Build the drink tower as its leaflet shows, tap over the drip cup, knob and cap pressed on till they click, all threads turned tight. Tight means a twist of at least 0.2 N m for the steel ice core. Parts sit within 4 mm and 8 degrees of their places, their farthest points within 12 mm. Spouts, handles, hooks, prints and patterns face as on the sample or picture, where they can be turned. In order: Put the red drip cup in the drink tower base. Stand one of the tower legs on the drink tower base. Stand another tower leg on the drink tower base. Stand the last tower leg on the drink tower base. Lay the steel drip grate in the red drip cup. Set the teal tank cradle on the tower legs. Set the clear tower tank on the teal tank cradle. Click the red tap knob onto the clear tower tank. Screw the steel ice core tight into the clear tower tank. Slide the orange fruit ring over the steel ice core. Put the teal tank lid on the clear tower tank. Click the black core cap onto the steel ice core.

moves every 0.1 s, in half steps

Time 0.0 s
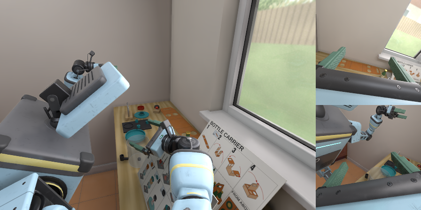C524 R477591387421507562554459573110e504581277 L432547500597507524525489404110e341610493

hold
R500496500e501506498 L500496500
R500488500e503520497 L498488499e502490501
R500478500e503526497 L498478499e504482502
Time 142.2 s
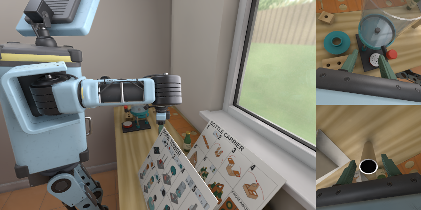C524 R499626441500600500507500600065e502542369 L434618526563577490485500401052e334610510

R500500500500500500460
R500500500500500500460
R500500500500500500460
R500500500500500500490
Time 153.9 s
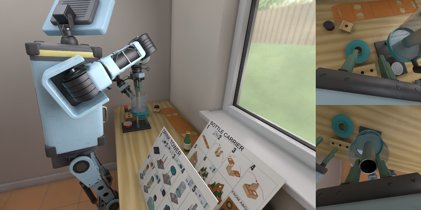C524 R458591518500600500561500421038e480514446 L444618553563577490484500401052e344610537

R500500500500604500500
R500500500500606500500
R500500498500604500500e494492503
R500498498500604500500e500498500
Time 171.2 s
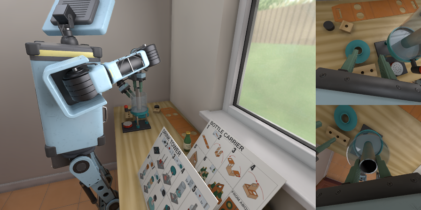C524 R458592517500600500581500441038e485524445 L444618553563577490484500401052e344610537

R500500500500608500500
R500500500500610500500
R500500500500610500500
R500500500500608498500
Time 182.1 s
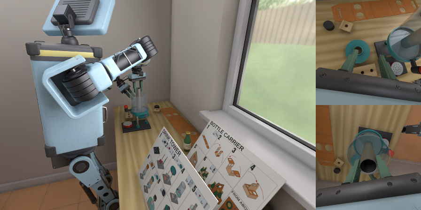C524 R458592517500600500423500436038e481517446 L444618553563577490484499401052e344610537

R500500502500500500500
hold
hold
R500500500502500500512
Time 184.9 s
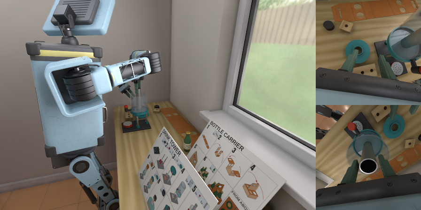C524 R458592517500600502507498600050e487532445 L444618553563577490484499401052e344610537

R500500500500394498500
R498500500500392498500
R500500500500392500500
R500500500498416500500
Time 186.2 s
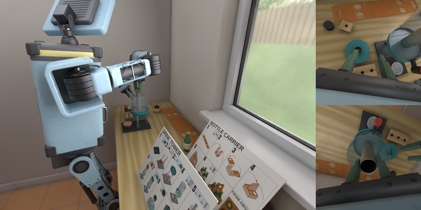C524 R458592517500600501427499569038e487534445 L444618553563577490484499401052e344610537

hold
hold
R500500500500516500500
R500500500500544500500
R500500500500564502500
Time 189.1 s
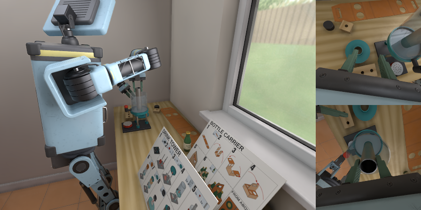C524 R458592517501600500598499518038e486528445 L444618553563577490484500401052e344610537

R500496500500514500500
R500498500500514500500
R500498500500514500500
R500498500500514500500
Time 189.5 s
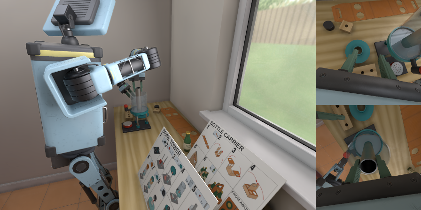C524 R458592517501600500600499508038e486527445 L444618553563577490484500401052e344610537

R502498500502514500500
R500498500502514500500
R500498500500512500500
R500498500500508498500
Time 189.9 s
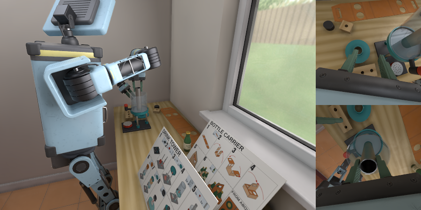C524 R458591517501600500600499500038e486527445 L444618553563577490484499401052e344610537

R500500500500508498500
R500500500500498500500
hold
hold
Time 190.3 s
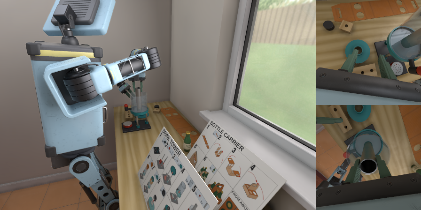C524 R458592517501600500600499501038e486527445 L444618553563577490484499401052e344610537

hold
hold
R500492500500490500500
R500492500500480500500
R500494500500474500500
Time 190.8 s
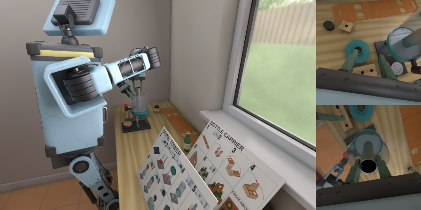C524 R458591517501600500599499511038e486527445 L444618553563577490484499401052e344610537

R500498498500476500500
R500498498500486500500
R500498500500494500500
hold
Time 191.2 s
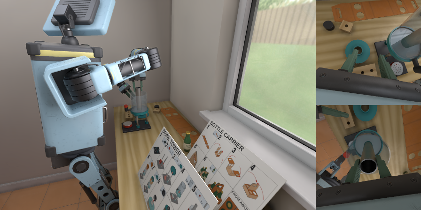C524 R458591517501600501598499520038e486528445 L444618553563577490484499401052e344610537

hold
R500502498500512498500
R500506498500524498500
R498504500500528500500
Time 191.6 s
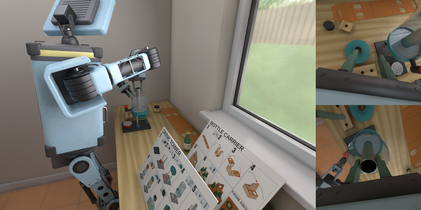C524 R458592517502600501600498509038e486528445 L444618553563577490484499401052e344610537

R500502500500524502500
R500502500500518500500
R500502500500514500500
hold
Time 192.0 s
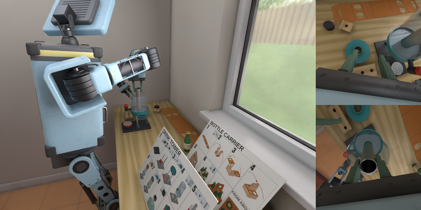C524 R458592517501600500600499498038e486528445 L444618553563577490484499401052e344610537

hold
R502500500500490500500
R502500500500476500500
R500500500502468498500
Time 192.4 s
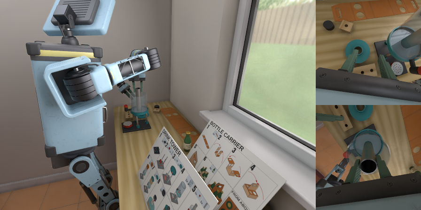C524 R458592517500600500600500509038e486528445 L444618553563577490484499401052e344610537

R500498500502470498500
R502500500502482498500
R502500498500492498500
hold
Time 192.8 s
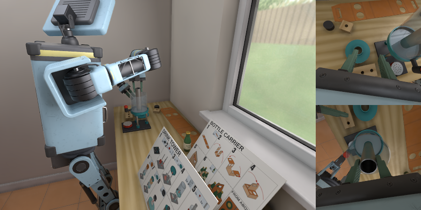C524 R458592517501600501598499520038e486528445 L444618553563577490484499401052e344610537

hold
R500500500498498498527
hold
hold
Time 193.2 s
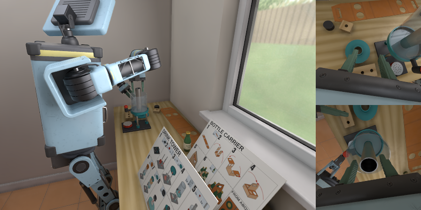C524 R458592517501600500598499520063e486528445 L444618553563577490484499401052e344610537

hold
hold
hold
R500496500
R500490500
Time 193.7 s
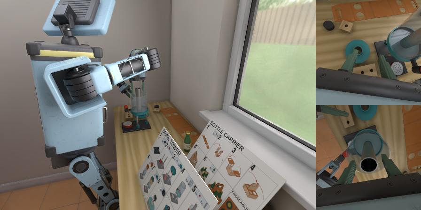C524 R458592517501600500598499521065e486528445 L444618553563577490484499401052e344610537

R500478500
R500464500
R503450495502500502500
R506442487502496502500
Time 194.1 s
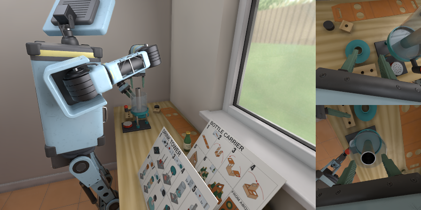C524 R459583516501600501598499521065e486524444 L444618553563577490484499401052e344610537

R511442472504492501500
R520448456507486503500
R529454438509480504500
R537462422511474506500
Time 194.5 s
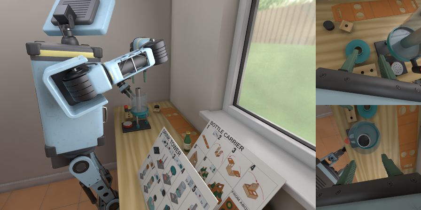C524 R464572506498600507594499533065e494519433 L444618553563577490484499401052e344610537

R541466411512472508500
R544470407512470508500
R542474407513474506500
R540478405513484506500
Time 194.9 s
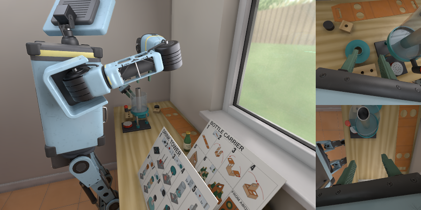C524 R473566486491598516586499551065e506520409 L444618553563577490484499401052e344610537

R538484404515496505500e528512371
R537492402515506505500e516516363
R535498400515516505500e505524359
R533500401518524507500e490528355
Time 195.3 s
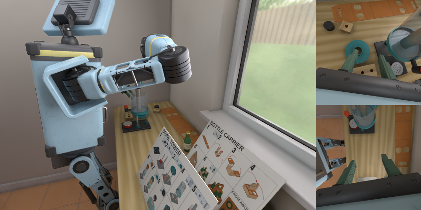C524 R481564464489595529590497544065e510524379 L444618553563577490484500401052e344610537

R535504400518528507500e477532352
R535502400517528505500e459532353
R535504398517528505500
R535502400517526505500
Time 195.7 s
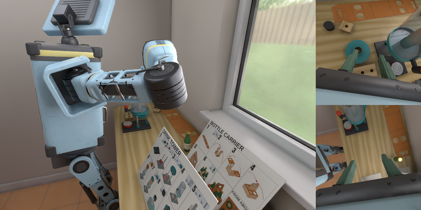C524 R488565442493589545597495524065e501531346 L444618553563577490484500401052e344610537

R535504400517528505500
R535502400517528505500
R535502398517528505500
R536502398517528505500
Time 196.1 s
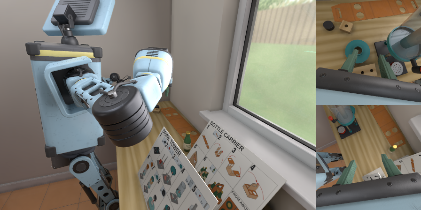C524 R496565421500582557600498503065e479539320 L444618553563577490484499401052e344610537

R537502398517528505500e374530423
R536502398517526505500e378528441
R536502398518528507500e384528456
R537502398518528507500
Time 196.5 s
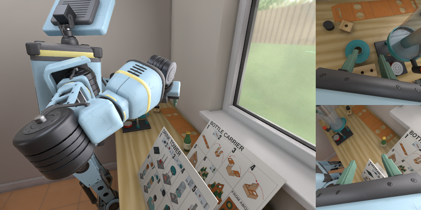C524 R504565399510574567598503482065e453544306 L444618553563577490484499401052e344610537

R536502398517528505500
R536502396517528505500
R536502398517528505500e434524496
R536502398517528505500e447526499
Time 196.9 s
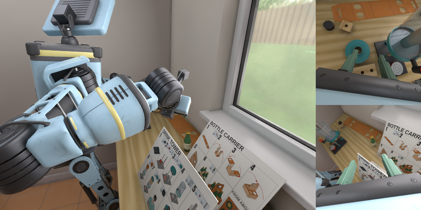C524 R512566376522565573592511463065e434549303 L444618553563577490484499401052e344610537

R535510398515526505500e455520500
R529518401511526504500e460514501
R519532405505524503500e460514503
R508546407500522502500e460512505
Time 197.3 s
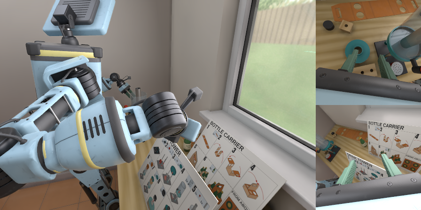C524 R518571355534560573583517447065e425553303 L444618553563577490484499401052e344610537

R500556411496520503500e460512505
R495568414492520501500e462510505
R491574416488518502500e465510506
R489576417488518502500
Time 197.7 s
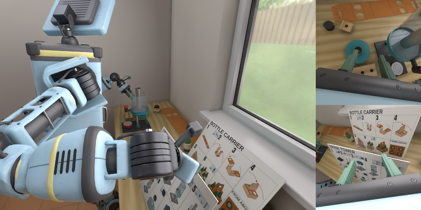C524 R517586336543564564575514435065e417556305 L444618553563577490484499401052e344610537

R489576417488518502500
R489572415488518502500
R491574414488518502500
R491576414488518502500e489520506
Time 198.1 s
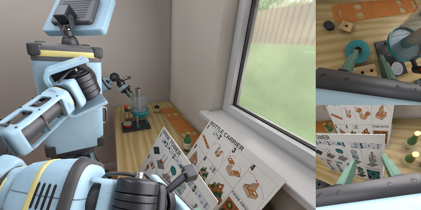C524 R515602317550570552565510425065e412558306 L444618553563577490484499401052e344610537

R489576415488518502500e493524505
R487576415488518502500e497522505
R489574415488518502500e503520506
R489572417488518502500e509522504
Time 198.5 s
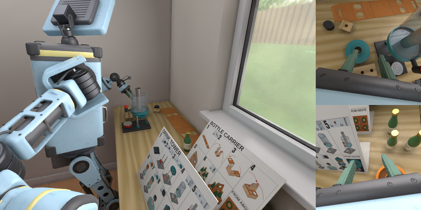C524 R512618299555574539554504416065e412563307 L444619553563577489484499401052e344610537

R490566424490518502500e511522504
R490556435492516501500e513522504
R493544450492510503500
R496528468494506501500
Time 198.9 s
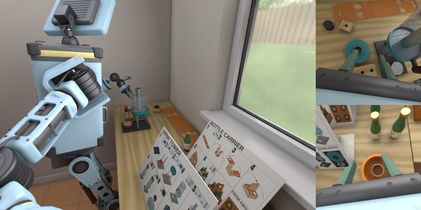C524 R511630286557577530546500411065e414568308 L444618553563577490484499401052e344610537

R497514484498504500500
hold
R500500500
hold
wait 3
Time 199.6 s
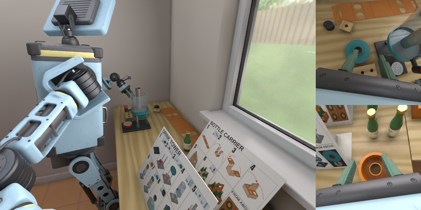C524 R510631285557577529545500411065e415568308 L444618553563577490484499401052e344610537

R500496498
R500494498
hold
hold
hold
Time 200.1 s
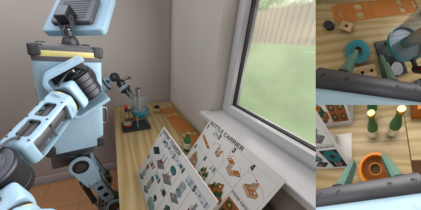C524 R510630284557577529545500411065e415568308 L444618553563577490484499401052e344610537

R500508500
R498520498
R497536494
R497550492
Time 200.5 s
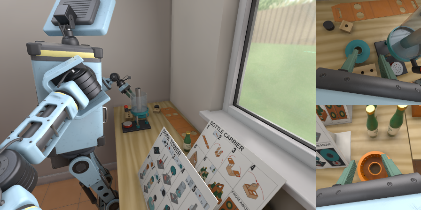C524 R510634284557577529545500411065e416570309 L444618553563577490484499401052e344610537

R499560492
R497566492
R497562492500502500500
R497556492
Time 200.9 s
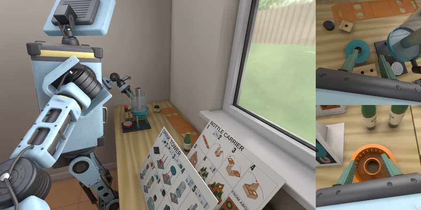C524 R510647282558576528544500410065e421577311 L444618553563577490484499401052e344610537

R497542494
R497526496
hold
R500504500
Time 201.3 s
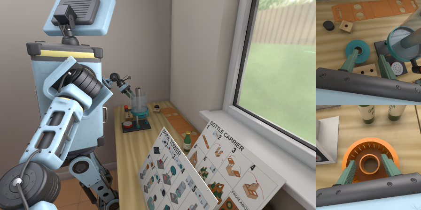C524 R509654281558576528544500410065e424581312 L444618553563577490484499401052e344610537

hold
R500500500500500500460
R500500500500500500460
R498500500500500500460
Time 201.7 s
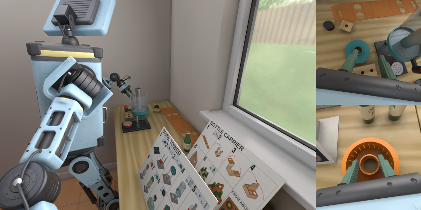C524 R509654281558576528544500410046e424581313 L444618553563577490484499401052e344610537

R498500500500500500460
R500500500500500500490
R500500500500500500490
R500500500500500500490
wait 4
R500492500
R500482500
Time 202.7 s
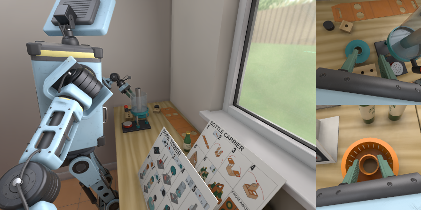C524 R509653281558577528544500410046e423580312 L444618553563577490484499401052e344610537

R502468500
R502452500e480478491
R505432505500498500500e476468488
R508418511e473458485
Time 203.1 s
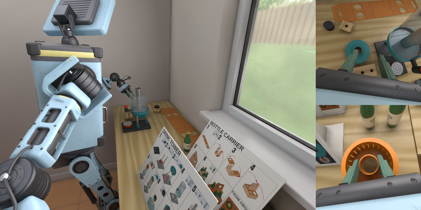C524 R509643282558577528544500410046e419575310 L444618553563577490484500401052e344610537

R514408520500496500500
R517402525500494500500
R519400529500492500500
R522398531502492498500e494454489
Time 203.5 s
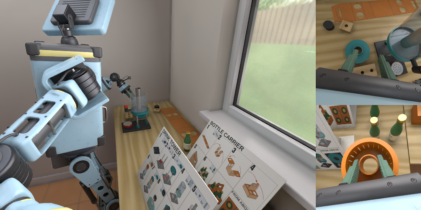C524 R513622287556577530548499412046e415563306 L444618553563577490484499401052e344610537

R522396533502492498500e498458490
R522396531500492500500e503458491
R522396533500492500500
R522398533500492500500
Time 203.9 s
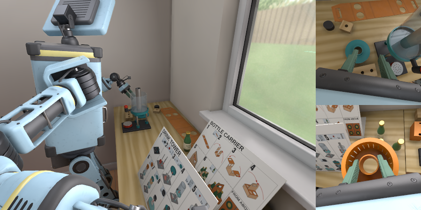C524 R517600294555577533553499415046e415554304 L444618553563577490484499401052e344610537

R522396533502492500500
R522396531502492500500e519466494
R521400535500492500500e522470496
R519406537500492500500e520470496
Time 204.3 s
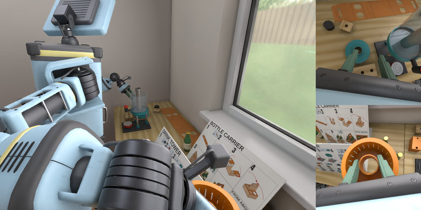C524 R521577301552577537558500418046e419545303 L444618553563577490484500401052e344610537

R513422550500490498500e516474497
R506438566500490498500e508482499
R499462586500490500500
R493478597502488500500
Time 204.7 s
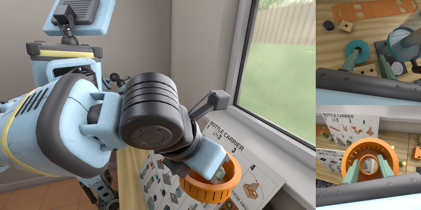C524 R523564315550577540564499423046e421540303 L444618553563577490484499401052e344610537

R489488606502486500500
R487494610502486500500e500500500
R488496612500488500500e506500499
R487494610500488500500e510496498
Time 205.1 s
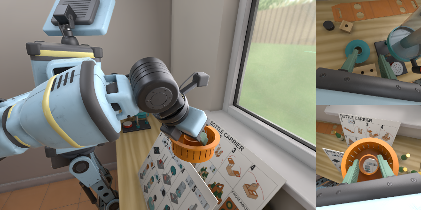C524 R520562339546577545571499429046e421539303 L444618553563577490484500401052e344610537

R485494610502486500500e520492498
R487494610502486500500e528492499
R487494610500486500500e538492499
R487496610500486500500e549492499
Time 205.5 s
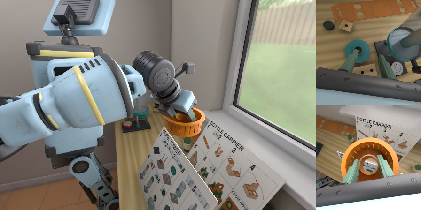C524 R517561363541577549577499437046e427537303 L444618553563577490484499401052e344610537

R487492610502488500500e557490502
R485494610502488500500e568492506
R488496612500486500500
R487494610500486500500
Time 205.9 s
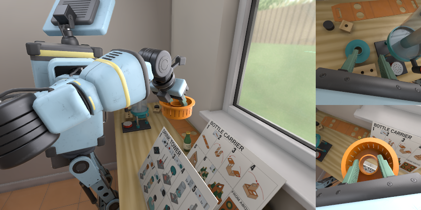C524 R514560387536577553583499444046e442536304 L444618553563577490484499401052e344610537

R487494610502488500500
R486494612502488500500
R486494612500488500500
R485494610500486500500
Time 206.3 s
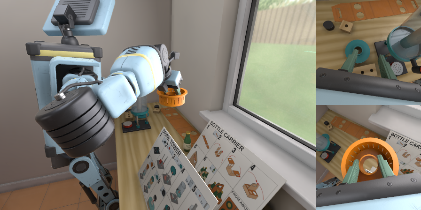C524 R510559411531577556588499452046e465536311 L444618553563577490484500401052e344610537

R487494610502486500500
R488494612502488500500
R485494610500488500500e607516599
R485494610500488500500e594510603
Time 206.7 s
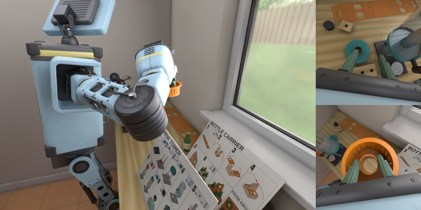C524 R507557435525577559592500461046e490541330 L444618553563577490484500401052e344610537

R485494610500486500500e581506609
R485496610502486500500e567504614
R483496609502488498500
R481500607500488500500
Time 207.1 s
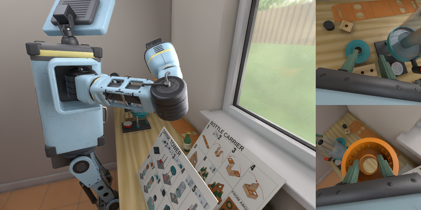C524 R504557459520577561595499470046e506542354 L444618553563577490484499401052e344610537

R472502603500486500500
R460510597502484500500
R447520589502484500500
R436526583500484500500
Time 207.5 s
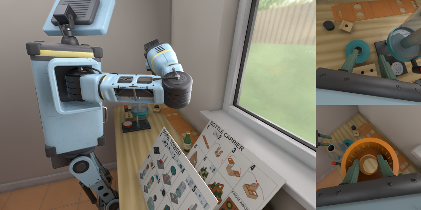C524 R496559480513577563598499481046e512543377 L444618553563577490484500401052e344610537

R429530580500484500500e504508589
R427532578502482500500e499508586
R427534578502482500500
R429534578500484500500
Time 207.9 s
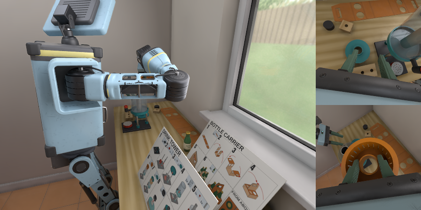C524 R480566497505577564600499494046e512546396 L444618553563577490484499401052e344610537

R427530578500482500500
R430530576500482500500
R437528566502486500500
R447524554502488500500
